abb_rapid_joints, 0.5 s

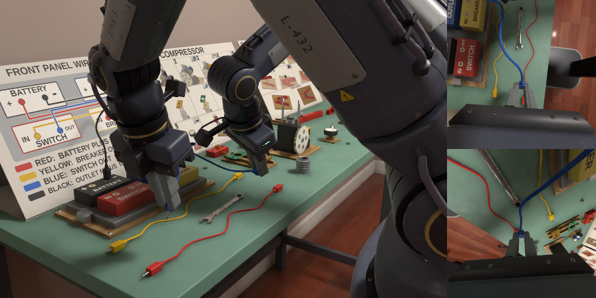R joints -14 51 19 97 -60 79 1, 451 -111 65, 4 -50 -86, 91 -34 24, 11. L joints 23 29 29 107 -20 48 -73, 447 166 97, 3 -33 -94, -100 -4 -1, 11. Torso joints 525. Base. Camera 16 619 374, 56 -77 -30, -81 -58 0
T_ROB_R: MoveAbsJ [-14.1,50.9,19.3,97.1,-59.7,78.7,0.9], vmax, fine, tool0;
T_ROB_R: g_MoveTo 10.8;
T_ROB_L: MoveAbsJ [23.4,29.1,28.9,106.6,-19.9,47.6,-72.6], vmax, fine, tool0;
T_ROB_L: g_MoveTo 10.8;
Set_torso [524.8];
Set_base [0.0,0.0,0.0];

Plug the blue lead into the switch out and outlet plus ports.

T_ROB_R: MoveAbsJ [-12.6,48.5,20.4,93.1,-60.0,70.6,13.6], vmax, fine, tool0;
T_ROB_R: g_MoveTo 0.0;
T_ROB_L: MoveAbsJ [25.0,33.0,30.9,100.1,-15.6,48.0,-74.4], vmax, fine, tool0;
T_ROB_L: g_MoveTo 0.0;
Set_base [0.0,0.1,0.0];
